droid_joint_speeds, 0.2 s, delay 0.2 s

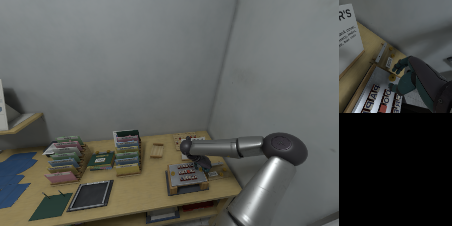R joints 51 52 71 119 100 -89 -29, 425 -79 117, -1 3 -100, -3 -100 -3, 35, tips 15 21 124, 24 72 125, 6 71 125, -10 40 66, -21 39 60. Torso joints 659. Base. Camera 31 147 786, 84 -6 -54, -7 -100 0

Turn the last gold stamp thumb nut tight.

[0.46, 0.00, 0.15, 0.24, -0.46, 0.54, -0.75, 0.79, 0.000, -0.009, 0.000, 0.000, -0.018, 0.000, 0.000, 0.003, 0.001, 0.000, 0.000, 0.000, 0.000, 0.000, 0.000, -0.004, 0.000, 0.000, 0.00]
